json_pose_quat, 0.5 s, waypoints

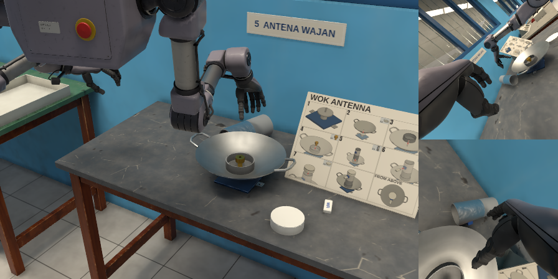R 481 -277 963, -22 -13 -97, 97 -5 -22, 96, tips 15 -12 123, 26 104 125, 5 106 126, -16 106 122, -40 102 103. L 355 172 1069, 39 -39 -84, -27 82 -50, 49, tips 15 -15 124, 23 -79 125, 5 -79 125, -14 -79 122, -35 -80 109. Base. Camera -904 -571 1642, 83 26 -49, 29 -96 -2
{"right": {"position": [0.481, -0.277, 0.963], "rotation": [0.032, -0.713, -0.690, 0.125], "gripper": 0.096, "thumb": [0.015, -0.012, 0.123], "index": [0.026, 0.104, 0.125], "middle": [0.005, 0.106, 0.126], "ring": [-0.016, 0.106, 0.122], "little": [-0.040, 0.102, 0.103]}, "left": {"position": [0.355, 0.172, 1.069], "rotation": [0.158, -0.186, 0.940, -0.236], "gripper": 0.049, "thumb": [0.015, -0.015, 0.124], "index": [0.023, -0.079, 0.125], "middle": [0.005, -0.079, 0.125], "ring": [-0.014, -0.079, 0.122], "little": [-0.035, -0.080, 0.109]}, "base": [0.000, 0.000, 0.000]}

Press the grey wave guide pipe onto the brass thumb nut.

{"right": {"rotation": [0.032, -0.713, -0.690, 0.123], "index": [0.026, 0.106, 0.125]}, "left": {"position": [0.356, 0.172, 1.069], "rotation": [0.159, -0.185, 0.941, -0.236], "gripper": 0.050, "thumb": [0.015, -0.014, 0.124], "ring": [-0.014, -0.080, 0.122]}, "base": [-0.009, -0.025, 0.058]}
